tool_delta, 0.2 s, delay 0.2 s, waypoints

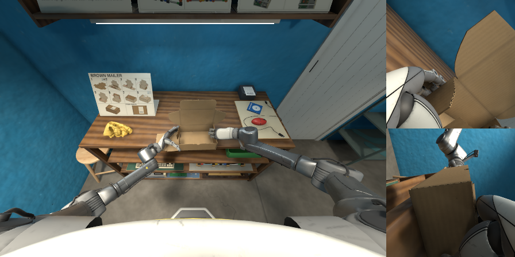R 135 689 490, -32 68 66, -95 -22 -23, 6, tips 17 40 133, 24 62 134, 6 63 134, -12 63 131. L -74 679 454, 100 5 5, 5 -2 -100, 104, tips 6 36 117, 26 -128 125, 6 -128 126, -11 -129 121. Base. Head 0 52. Camera 1544, 0 79 61, 100 0 0

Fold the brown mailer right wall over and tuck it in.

R508498507499499499494t499511496i499497499m500500500r500497499 L498500499500503502500t498498501i500504502m500501500r500500500 B500500500
